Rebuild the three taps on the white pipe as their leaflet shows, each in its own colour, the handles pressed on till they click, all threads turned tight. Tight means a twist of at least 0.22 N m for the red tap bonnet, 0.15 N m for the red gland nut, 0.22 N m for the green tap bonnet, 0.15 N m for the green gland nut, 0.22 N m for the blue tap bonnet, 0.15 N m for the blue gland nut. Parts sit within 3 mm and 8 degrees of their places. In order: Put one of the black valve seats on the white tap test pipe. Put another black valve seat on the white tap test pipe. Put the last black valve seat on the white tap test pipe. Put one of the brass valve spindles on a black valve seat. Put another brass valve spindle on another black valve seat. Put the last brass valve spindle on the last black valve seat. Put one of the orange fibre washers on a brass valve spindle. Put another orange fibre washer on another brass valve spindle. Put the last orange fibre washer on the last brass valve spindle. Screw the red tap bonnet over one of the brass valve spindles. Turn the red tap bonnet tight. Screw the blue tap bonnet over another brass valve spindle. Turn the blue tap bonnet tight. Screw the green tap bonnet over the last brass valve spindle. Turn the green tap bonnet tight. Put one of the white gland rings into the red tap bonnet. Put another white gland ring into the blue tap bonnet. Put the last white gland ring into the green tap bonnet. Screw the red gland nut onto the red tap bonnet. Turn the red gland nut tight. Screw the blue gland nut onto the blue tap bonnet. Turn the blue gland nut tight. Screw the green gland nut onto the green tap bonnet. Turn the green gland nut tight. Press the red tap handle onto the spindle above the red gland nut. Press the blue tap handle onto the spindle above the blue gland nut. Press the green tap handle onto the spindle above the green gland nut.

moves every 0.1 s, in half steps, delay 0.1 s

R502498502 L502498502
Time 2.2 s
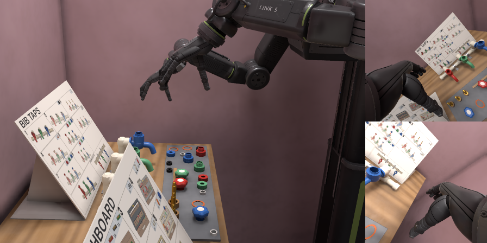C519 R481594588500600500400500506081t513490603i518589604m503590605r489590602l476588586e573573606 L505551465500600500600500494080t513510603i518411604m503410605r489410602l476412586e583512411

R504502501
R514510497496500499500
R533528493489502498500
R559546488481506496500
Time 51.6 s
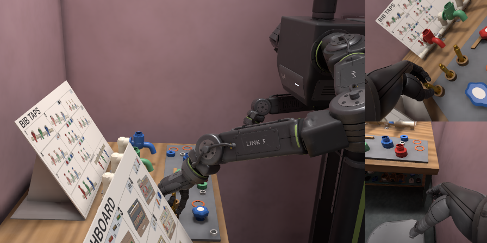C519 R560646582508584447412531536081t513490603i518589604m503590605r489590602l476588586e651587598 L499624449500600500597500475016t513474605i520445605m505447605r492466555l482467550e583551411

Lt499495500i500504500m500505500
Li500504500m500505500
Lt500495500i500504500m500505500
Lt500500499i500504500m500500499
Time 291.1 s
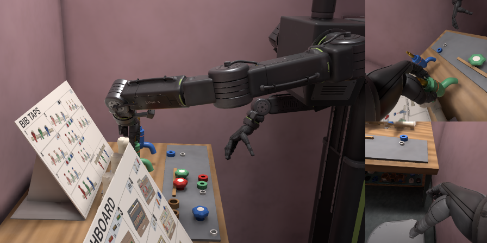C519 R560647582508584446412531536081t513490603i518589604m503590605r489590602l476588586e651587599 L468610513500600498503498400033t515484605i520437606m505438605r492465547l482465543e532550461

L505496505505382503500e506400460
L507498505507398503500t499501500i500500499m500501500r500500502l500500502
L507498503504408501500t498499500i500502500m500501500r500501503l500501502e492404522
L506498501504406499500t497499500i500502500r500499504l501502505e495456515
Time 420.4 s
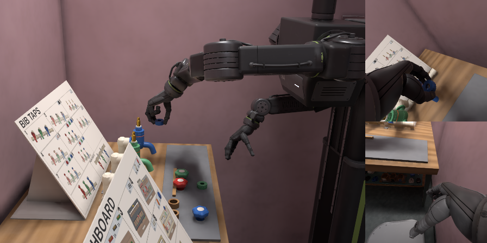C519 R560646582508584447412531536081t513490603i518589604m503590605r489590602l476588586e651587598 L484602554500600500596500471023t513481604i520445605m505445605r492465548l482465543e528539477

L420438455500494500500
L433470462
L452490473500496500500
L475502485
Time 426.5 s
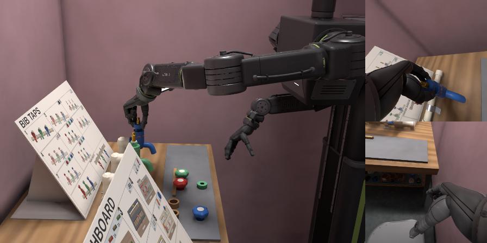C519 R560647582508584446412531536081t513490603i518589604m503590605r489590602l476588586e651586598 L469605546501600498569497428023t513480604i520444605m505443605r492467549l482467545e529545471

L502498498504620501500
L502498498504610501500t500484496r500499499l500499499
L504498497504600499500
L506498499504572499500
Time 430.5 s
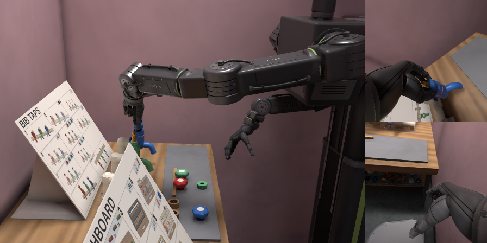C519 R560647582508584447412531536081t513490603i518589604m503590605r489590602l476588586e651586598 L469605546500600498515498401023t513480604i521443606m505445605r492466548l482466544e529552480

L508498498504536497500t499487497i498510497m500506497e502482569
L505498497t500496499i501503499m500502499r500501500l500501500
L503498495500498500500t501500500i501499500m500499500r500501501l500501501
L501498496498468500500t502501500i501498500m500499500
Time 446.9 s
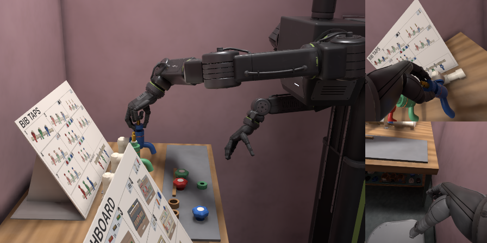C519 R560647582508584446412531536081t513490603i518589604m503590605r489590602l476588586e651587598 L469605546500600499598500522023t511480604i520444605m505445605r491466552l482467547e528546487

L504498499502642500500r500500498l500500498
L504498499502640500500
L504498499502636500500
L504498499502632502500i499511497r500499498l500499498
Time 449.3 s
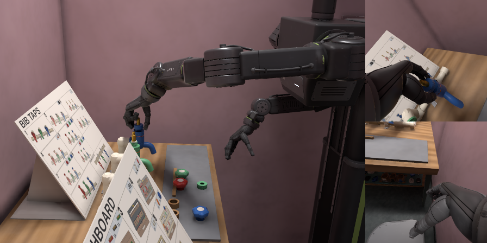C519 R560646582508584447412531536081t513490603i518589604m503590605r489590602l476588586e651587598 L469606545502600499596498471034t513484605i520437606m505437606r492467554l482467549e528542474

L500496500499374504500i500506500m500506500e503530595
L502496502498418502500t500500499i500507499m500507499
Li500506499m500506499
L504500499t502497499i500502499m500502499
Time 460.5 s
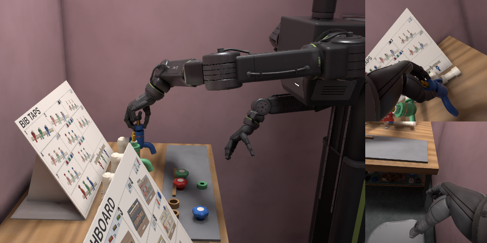C519 R560646582508584447412531536081t513490603i518589604m503590605r489590602l476588586e651587598 L469606545500600499600500505023t516480605i520444605m504445605r492467551l483467546e528546482

hold
Lt493481494m501506498r500499498l500499498
L502498502500502500500
Lt492481494
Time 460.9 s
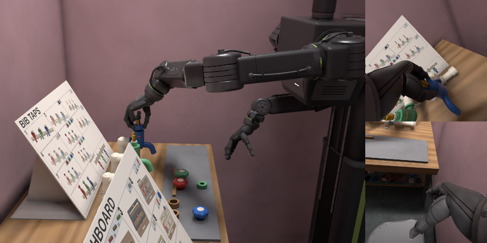C519 R560646582508584447412531536081t513490603i518589604m503590605r489590602l476588586e651587598 L469606545500600500600500496023t517480605i519443605m504446605r492466549l482467544e528546479

L500498502500512500500
L500498502500552500500t491482494i500510497r499499499l500499499
L502498502500586500500
L502498500500578500500
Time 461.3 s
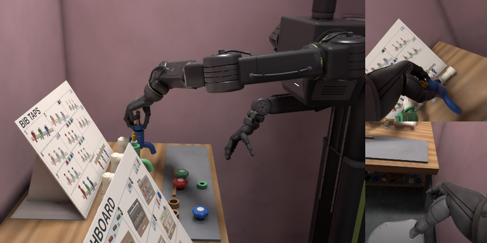C519 R560646582508584447412531536081t513490603i518589604m503590605r489590602l476588586e651587598 L469606545500600500598500483023t515480605i520444605m505445605r492465548l482466543e528546478

L502498500502548502500t491481494i499509498r500499499
Le500496492
hold
hold
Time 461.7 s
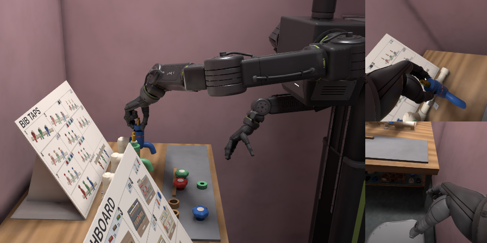C519 R560646582508584447412531536081t513490603i518589604m503590605r489590602l476588586e651587598 L469606545500600500590500456022t509479604i520443606m505446605r492464547l482465543e529546472

L503498504500502500500t498483495i499510497r500499500
hold
hold
L505498503500508500500
L505498505500542498500
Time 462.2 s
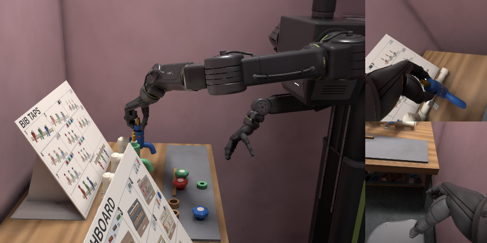C519 R560646582508584447412531536081t513490603i518589604m503590605r489590602l476588586e651586598 L469606545500600500590500456022t509479604i520443605m505447605r492464547l482465543e529545472

L505498505498578498500t499483495m501505498
L505498505500582500500
L507498507502556502500t504486496i499512496
hold
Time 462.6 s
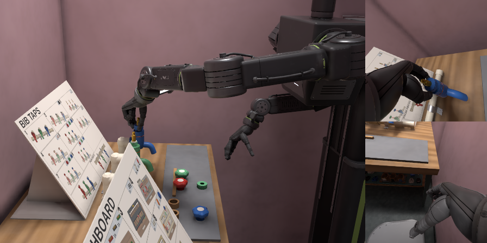C519 R560647582508584447412531536081t513490603i518589604m503590605r489590602l476588586e651586598 L468606544500600499569499428017t506475603i520442605m505448604r492464547l482465543e529546471

Lt505489497i499513496m500502499
Lt504488497i499512497
Lt505488497i499511497
L512496508500502498500t503492498i499507498m500501499
Lt501498500i500502500m500501500
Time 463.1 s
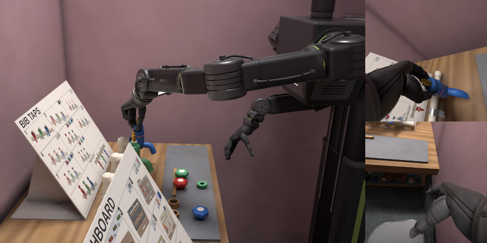C519 R560646582508584447412531536081t513490603i518589604m503590605r489590602l476588586e651586598 L468606545499600500564501424017t507476603i519443605m505449604r492464547l482465543e530547470

Lt500501500i501500500m500499500
Lt500501500i501499500m500499500
Lt501501500i500499500m501498500
Lt502501500i500497500m501498500
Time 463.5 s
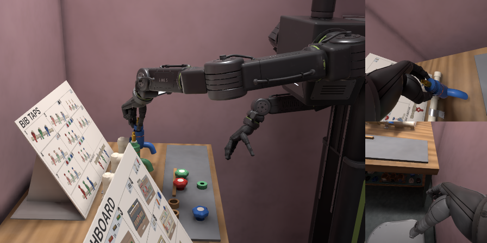C519 R560646582508584447412531536081t513490603i518589604m503590605r489590602l476588586e651586598 L468605545500600500564500423021t506478603i520441605m505447605r492464547l482465543e529547471

Lt504505500i500495500m501492500r500500501l500500501
Lt507506501i500496500m500491500r500500503l500501504
L506500501t508505501i500499500m500491500r500501504
Lt505502501m500496500r500502506l500501502
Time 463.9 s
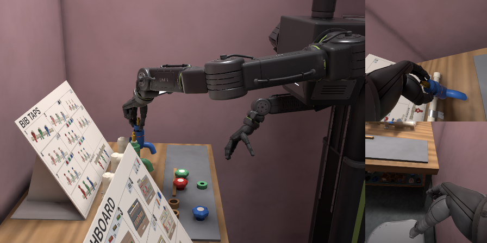C519 R560646582508584447412531536081t513490603i518589604m503590605r489590602l476588586e651586598 L469605546500600500564500423031t509483604i520437605m506440605r492464548l482466544e529547471

L502500498500488500500t501500500m500500501l501502503
L502500498500450500500r500500502l501501503e500504500
L502498498500408500500m500501500r500500502
L502498500500380500500
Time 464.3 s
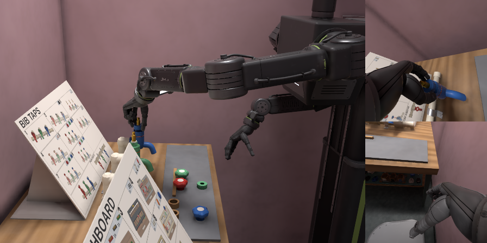C519 R560647582508584447412531536081t513490603i518589604m503590605r489590602l476588586e651586598 L469606546500600500569499428035t513484604i520438605m506437606r492466554l482468548e529547471

L500496500500366502500l500500501
L500496502499362504500r500501501e494502581
L500494500499374504500
L500494500499414504500
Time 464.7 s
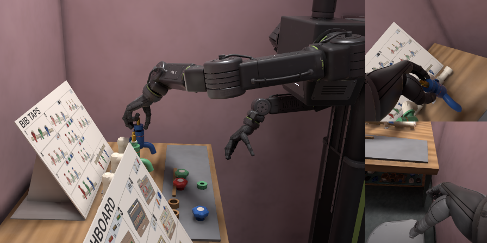C519 R560646582508584447412531536081t513490603i518589604m503590605r489590602l476588586e651587598 L469606545502600500599498489034t512484604i520438605m506437605r492466555l482468550e529548477

L502496498498454502500
L504498497
Lt500497500i500504500m500504500
Lt500496500i500505500m500505500
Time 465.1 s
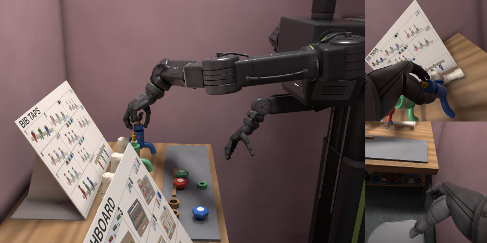C519 R560646582508584446412531536081t513490603i518589604m503590605r489590602l476588586e651587598 L469605545500600500596500526034t512484604i520438605m506437605r492466556l482468550e528549485

Lt500496500i500505500
Lt500501500i500506500m500505500
Li500506500m500505500
Li500501500m500502500
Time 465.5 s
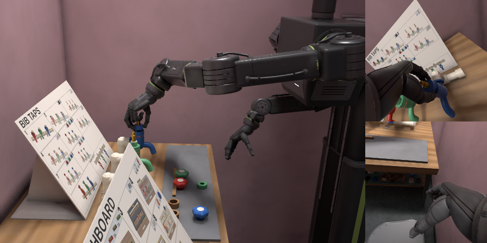C519 R560646582508584447412531536081t513490603i518589604m503590605r489590602l476588586e651587598 L469605545500600500596500527028t512482604i520442606m506442605r492466556l482468550e528549486

Lt501492499i500502499r500500499
Lt501484497i499505498m499503498r500500498l500499498
Lt502480496i499510497m499508497r500500497l501500498
Lt501483496m499509496
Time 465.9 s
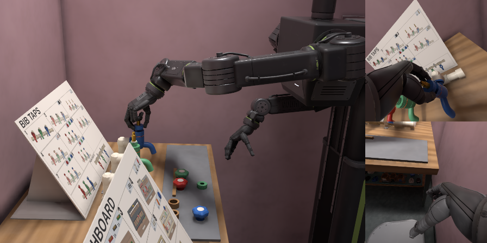C519 R560647582508584447412531536081t513490603i518589604m503590605r489590602l476588586e651587598 L469605545500600500596500527025t513481604i520444606m506443605r492466555l482467549e528549486

Lt501483496i499511497m500510497r500500498l501500498
Li498511497r500500498l500500498
Lr500500498
L502498500t501482495m500508497r500500498l500500498
hold
Lr500500498l500499498
hold
L502498500500520502500e497482484
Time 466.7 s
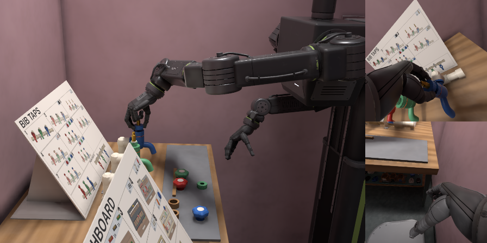C519 R560647582508584447412531536081t513490603i518589604m503590605r489590602l476588586e651587598 L469605545500600500596500527024t513481604i520445605m505444605r492467550l482467544e528549486

L502498500500544500500t500482495r500499498l500499499e497474466
L502498498500550500500
hold
L502498500
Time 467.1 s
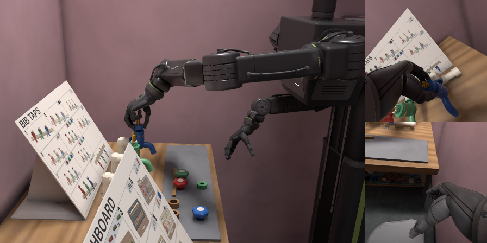C519 R560646582508584447412531536081t513490603i518589604m503590605r489590602l476588586e651587598 L469605545500600500600500507024t514481605i519444606m505445605r492466548l482466543e528546482

Lt497482495r499499499
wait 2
Lt497488497i500507498m500504498
Lt499497500i500502500m500501500
L502498502500502500500t500501500i500499500m500499500
Lt500501500i500499500m500499500
Lt500502500i500498500m500498500
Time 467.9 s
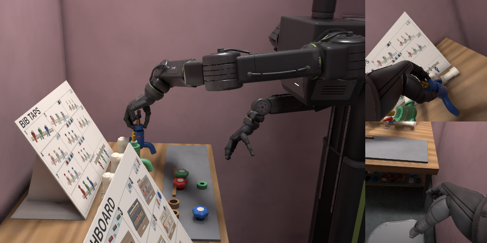C519 R560646582508584447412531536081t513490603i518589604m503590605r489590602l476588586e651587598 L469605545500600500600500503027t515483605i520443606m505444605r491465547l482465543e528545481

L502498500t500502500i500498500m500498500
L502486500t499506500i500492500m500491500r500500501l500500501
L502472498t499505500m500491500r500501505l500501503
L502452498t498502500m500493500r500500504
L504442497m500498500r500501503l500501505
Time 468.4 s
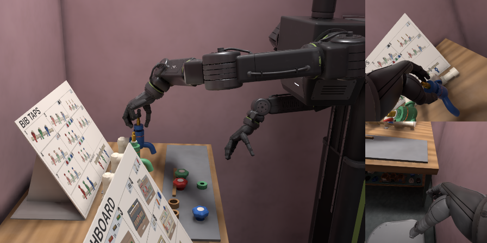C519 R560647582508584447412531536081t513490603i518589604m503590605r489590602l476588586e651587598 L469604546500600500600500503039t514488605i520436606m505437605r491465549l482466544e528545480

L504444499r500500502
L502456498l501501503e498472498
L502472500r500500502l501500501
Ll501500501
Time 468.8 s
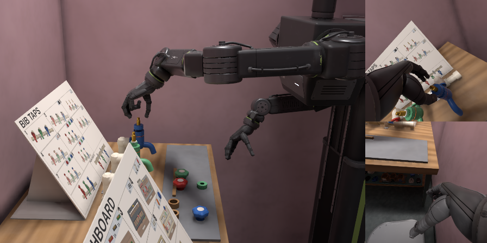C519 R560646582508584447412531536081t513490603i518589604m503590605r489590602l476588586e651587598 L469595545500600500600500503040t513487605i520434606m505434605r491466552l482467549e528540479

Lr500500502l500500501
hold
hold
L507492484500504500500t500499500i500501500r500500501
L516490466500508500500
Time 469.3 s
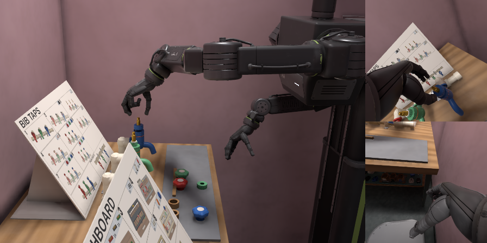C519 R560647582508584447412531536081t513490603i518589604m503590605r489590602l476588586e651587598 L469594546500600500600500503040t513487605i520434606m505434605r492466555l482467550e528539479

L537504438500516502500
L559526417500522500500
L579548407500526500500i500500499e530512376
L593560404500528498500
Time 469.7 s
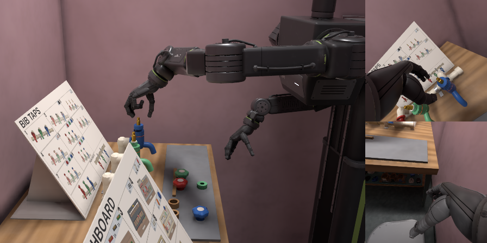C519 R560647582508584446412531536081t513490603i518589604m503590605r489590602l476588586e651586598 L473594538499600500600501496039t513487605i520435606m505434605r492466555l482467550e529539468

L602568410500530498500
L608570415500532498500
L610572419500532498500
L611574423500532498500
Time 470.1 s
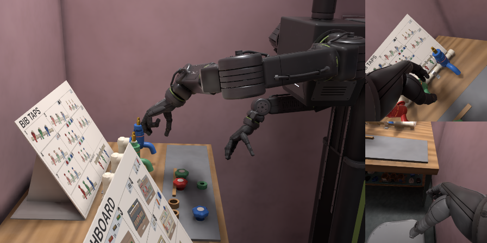C519 R560646582508584447412531536081t513490603i518589604m503590605r489590602l476588586e651587598 L486603525499600500598501482039t513487605i520435605m505434605r492466555l482467550e536542449

L614574426500530498500e570528411
L613574433500530498500
L603568443502526498500
L589560454500524498500
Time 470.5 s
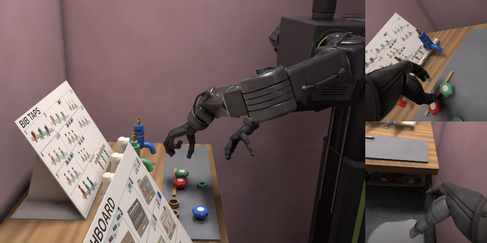C519 R560646582508584447412531536081t513490603i518589604m503590605r489590602l476588586e651587598 L506616511499600500593501463039t513487605i520435605m505434605r492466555l482467550e547548433

L569548466500518498500
L548534476500514498500
L528522486
hold
